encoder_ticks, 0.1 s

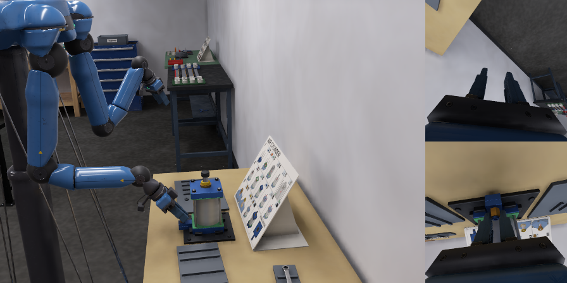R joints -8 -17 102 -3 -45 4, 464 -172 57, 64 5 -77, -8 100 0, 18. L joints 40 4 140 0 -113 0, 383 468 334, 39 34 -86, -64 77 0, 37. Torso joints 845. Base. Camera 504 -1656 843, 5 95 -32, 100 -6 -3
1960,1854,3212,2013,1533,2098,18,2499,2094,3643,2043,761,2048,37,845,0,0,2048

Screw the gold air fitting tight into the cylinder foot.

1869,1868,3201,1815,1474,2426,14,2501,2094,3643,2044,761,2048,37,845,0,0,2048
